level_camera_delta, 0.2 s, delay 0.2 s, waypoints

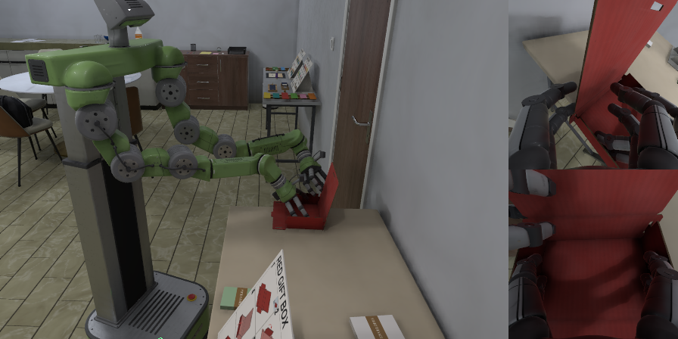R 203 752 1243, 65 76 -4, -7 0 -100, 126, tips 18 -81 142, 18 81 143, -18 83 142, -18 -83 142. L 275 696 1308, 36 57 -74, -70 -36 -62, 48, tips 18 32 147, 18 -32 147, -18 -31 147, -18 32 146. Base. Camera 773, 0 42 91, 100 -1 0

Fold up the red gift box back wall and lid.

R498518499500499501500t500499500i500500500m500483507r500507503 L483501500505511490501t500500500i500499500m500503499r500500500 B500500501
